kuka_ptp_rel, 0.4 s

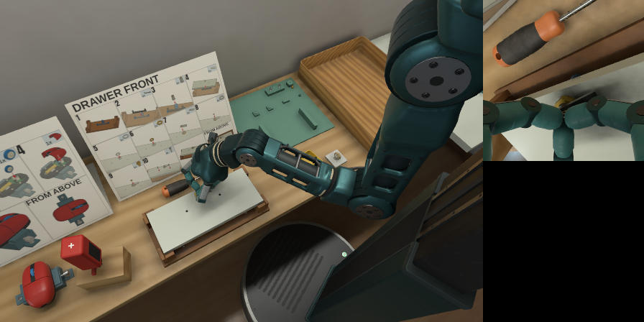R joints -14 -15 117 6 -49 -165, 392 129 77, 16 33 -93, -98 -4 -19, 4, tips 0 -10 136, 9 5 136, -9 5 136. Torso joints 720. Base. Camera 103 384 831, 28 -45 -85, -82 -57 3

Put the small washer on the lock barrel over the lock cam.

PTP_REL {A1 -0.28, A2 0.05, A3 -0.95, A4 -0.21, A5 0.93, A6 0.24}
GRIP(0.0)
